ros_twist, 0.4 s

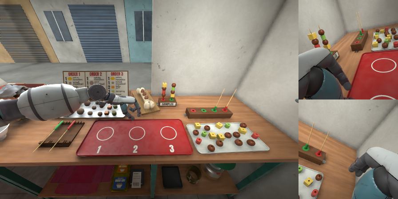R 633 -574 270, 0 0 -100, 100 0 0, 119, tips 21 -14 152, 30 130 154, 6 130 155. L 675 179 79, -8 -37 -93, -65 72 -23, 8, tips 21 -38 153, 23 -78 155, 8 -54 93. Base. Head 10 34. Camera 241 15 508, 82 14 -56, 17 -98 0

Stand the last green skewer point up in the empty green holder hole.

right_twist: {linear: {x: 0.000, y: 0.000, z: 0.000}, angular: {x: 0.00, y: 0.00, z: 0.00}}
right_gripper: {position: 0.119}
right_thumb: {thumb_x: 0.000, thumb_y: 0.000, thumb_z: 0.000}
right_index: {index_x: 0.000, index_y: 0.000, index_z: 0.000}
right_middle: {middle_x: 0.000, middle_y: 0.000, middle_z: 0.000}
left_twist: {linear: {x: -0.071, y: 0.222, z: -0.001}, angular: {x: 0.26, y: -0.28, z: -0.20}}
left_gripper: {position: 0.007}
left_thumb: {thumb_x: 0.000, thumb_y: 0.000, thumb_z: 0.000}
left_index: {index_x: 0.000, index_y: 0.000, index_z: 0.000}
left_middle: {middle_x: 0.000, middle_y: 0.000, middle_z: 0.000}
cmd_vel: {linear: {x: 0.000, y: 0.000}, angular: {z: 0.000}}
head: {pan: 0.00, tilt: 0.00}
